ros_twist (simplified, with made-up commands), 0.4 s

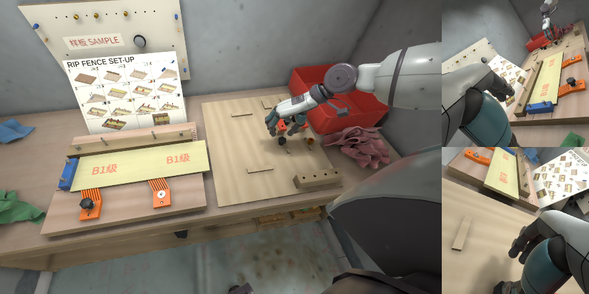R 463 -461 102, 0 0 -100, 59 81 0, 41, tips 21 27 153, 34 89 155, 9 89 155. L 636 511 241, 9 -34 -94, -22 91 -35, 119, tips 21 14 152, 30 -130 154, 6 -130 154. Base. Head -27 54. Camera 143 -34 654, 53 -27 -81, -46 -89 0

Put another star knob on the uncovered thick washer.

right_twist: {linear: {x: -0.003, y: -0.046, z: -0.029}, angular: {x: 0.00, y: 0.00, z: 0.02}}
right_gripper: {position: 0.042}
right_thumb: {thumb_x: 0.000, thumb_y: 0.000, thumb_z: 0.000}
right_index: {index_x: 0.000, index_y: 0.000, index_z: 0.000}
right_middle: {middle_x: 0.000, middle_y: 0.000, middle_z: 0.000}
left_twist: {linear: {x: 0.000, y: 0.000, z: 0.000}, angular: {x: 0.00, y: 0.00, z: 0.00}}
left_gripper: {position: 0.119}
left_thumb: {thumb_x: 0.000, thumb_y: 0.000, thumb_z: 0.000}
left_index: {index_x: 0.000, index_y: 0.000, index_z: 0.000}
left_middle: {middle_x: 0.000, middle_y: 0.000, middle_z: 0.000}
cmd_vel: {linear: {x: 0.000, y: 0.000}, angular: {z: 0.000}}
head: {pan: 0.00, tilt: 0.00}
